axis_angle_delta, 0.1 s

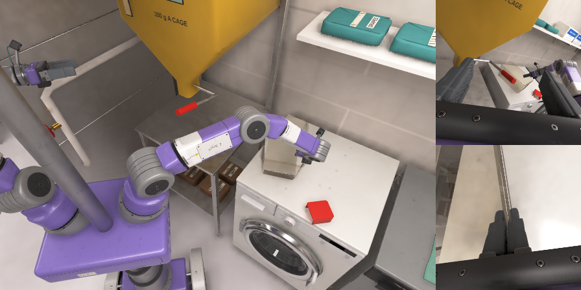R 223 -771 142, 56 -16 -81, -41 -90 -11, 7. L 397 58 564, 24 -97 -7, -93 -25 28, 94. Camera -436 -311 1037, 65 -9 -75, -16 -99 -2

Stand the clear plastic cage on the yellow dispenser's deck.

right position: 0.0 0.0 0.1; rotation: 0.66 -0.75 0.01 1.0; gripper: 0.0
left position: 0.0 0.0 0.0
